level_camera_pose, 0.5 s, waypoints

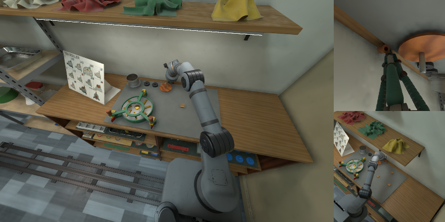R 26 648 807, -8 82 56, -22 54 -82, 12. Base. Camera 675, 0 81 59, 100 0 0
R507662452492582556478554418012 B500500500

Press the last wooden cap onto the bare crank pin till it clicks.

R513662451490582557478554419012
